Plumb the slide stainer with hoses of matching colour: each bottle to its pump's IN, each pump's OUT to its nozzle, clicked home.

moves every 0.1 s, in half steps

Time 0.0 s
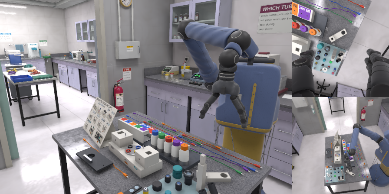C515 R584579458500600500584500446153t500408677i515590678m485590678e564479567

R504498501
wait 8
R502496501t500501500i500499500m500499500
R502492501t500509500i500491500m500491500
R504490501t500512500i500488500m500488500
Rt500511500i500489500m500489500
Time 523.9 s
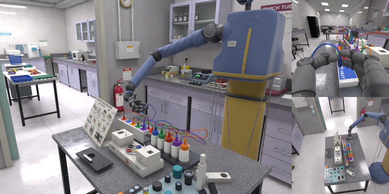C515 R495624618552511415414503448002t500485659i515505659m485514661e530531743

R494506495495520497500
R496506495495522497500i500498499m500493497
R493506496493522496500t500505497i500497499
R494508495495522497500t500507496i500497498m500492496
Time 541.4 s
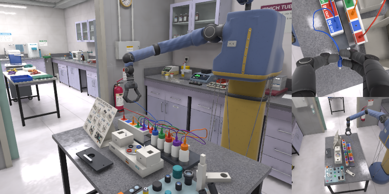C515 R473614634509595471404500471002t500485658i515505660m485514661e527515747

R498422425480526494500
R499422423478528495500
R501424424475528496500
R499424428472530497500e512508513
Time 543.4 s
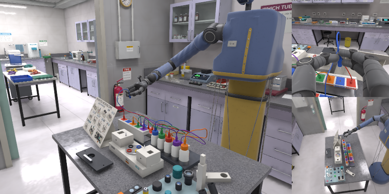C515 R469592600433529431429505571002t500485658i515505660m485514661e568559762

R499600511480524521500e550588458
R496604507482512522500e557594450
R495602502486506520500e556590448
R496590498488502514500e541570451
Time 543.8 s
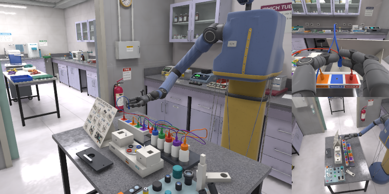C515 R467614602423510437437505577002t500485658i515505660m485514661e580577753

R496568495493500510500t500506497i500495497m500492496
R496550495t500504499i500497498m500494497
R496534494t500503499
R497520496
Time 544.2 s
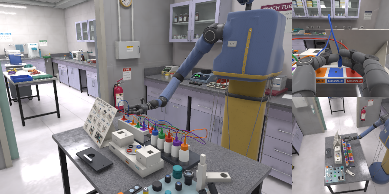C515 R465626601423504436437505577003t500485658i515505660m485514662e583585746

R499510497
hold
R503498499
hold
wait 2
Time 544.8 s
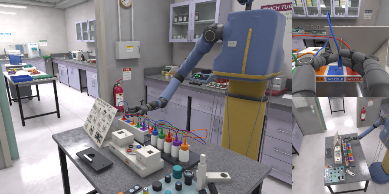C515 R465628601423505436437505577003t500485658i515505660m485514662e584586745

R508498493
R514502487500502500500
R513506484
R507506486
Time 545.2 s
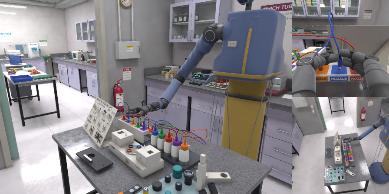C515 R467629598422505437437505578003t500485658i515505660m485514662e585588743

R502504492
R499504497
R501502498
R501500498
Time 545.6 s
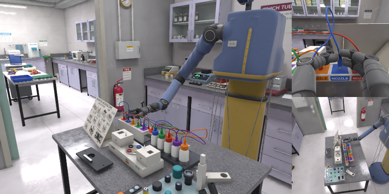C515 R466630597422505437437505578003t500485658i515505660m485514662e585589741

R501500498
R499500497
R500500496
R499500497
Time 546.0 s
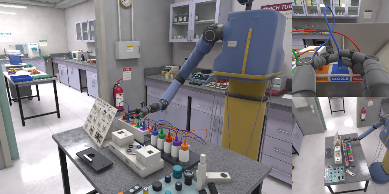C515 R466631597422505437437505578003t500485658i515505660m485514662e585590740

R501500498t500505498i500496498e491496500
Ri500495497m500493496e493496501
Rt500506497m500492496
Rt500507497i500494497
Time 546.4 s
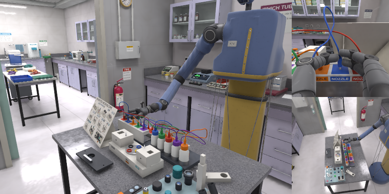C515 R466631597422505437437505578002t500485658i515505660m485514661e584589741

Rt500507496i500494496m500491495
R502500501t500509496i500493496m500490495
R503502504t500512493i500490494m500487493
R504502505t500513493
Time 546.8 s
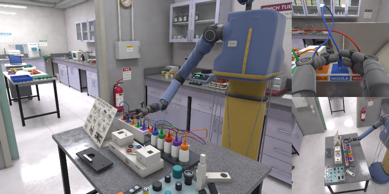C515 R466631597422505437437505578001t500486658i515504660m485514661e584589741

R504506505m500486493
R504508505i500490494
R504508505500500500500
Rt500513492
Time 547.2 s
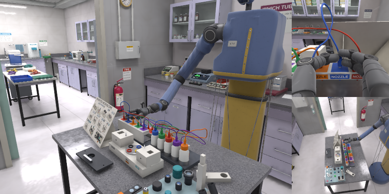C515 R466632597423505437437506578000t500486658i515504660m485513662e585589741

hold
hold
R502510501
R502516501
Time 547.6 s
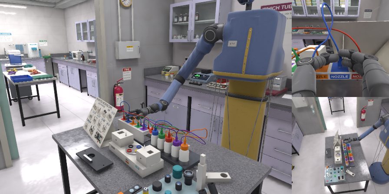C515 R466632597423504437437506578000t500486658i515504660m485513662e585590740

R504522502
R504526502
R504526502
R504518502
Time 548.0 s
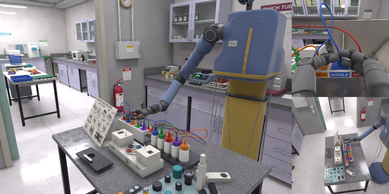C515 R466634597422504437437506578001t500485658i515504660m485513662e585591740

hold
R504516502
R504506502
R504498502
R504496502
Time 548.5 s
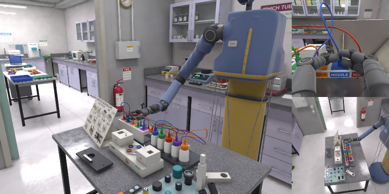C515 R466633597423505437437506578000t500486658i515504660m485513662e585590740

hold
R504496502m500486492
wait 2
Rt500509495i500495496m500491494
R503496499t500502498i500506499m500498497
Rt500496500i500513500m500504498
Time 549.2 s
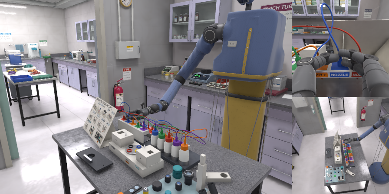C515 R466633597422505437437505578002t500485658i515505660m485514662e586590740

R503494499t500495500i500513500m500504498
R502494501t500495501i500512501m500504499
R504496502i500505501m500502500
R507494504t500498500i500501500
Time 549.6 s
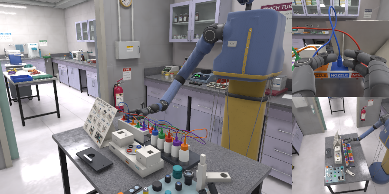C515 R466633598422505437437505578016t500480659i515519660m485518660e586590741

R511492505i500499500
R515490510e499490515
R523488516t500495500i500504500m500504500e503486521
R534480526t500493500i500506500m500507500e512480533
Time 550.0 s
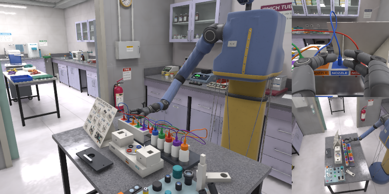C515 R469632600422505437437505578017t500479658i515518660m485518660e586588744

R544470536t500495500i500506500m500506500e520474544
R559460543e525464557
R567452550e527456565
R564442551e525450566
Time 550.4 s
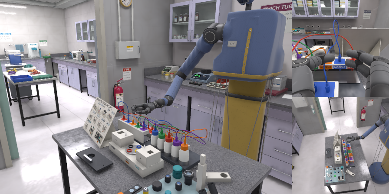C515 R481624609422505437437505578028t500474658i515524660m485524660e592580756

R560436549e523446565
R556428544e518442561
R552422540e516440557
R544416533e509438554
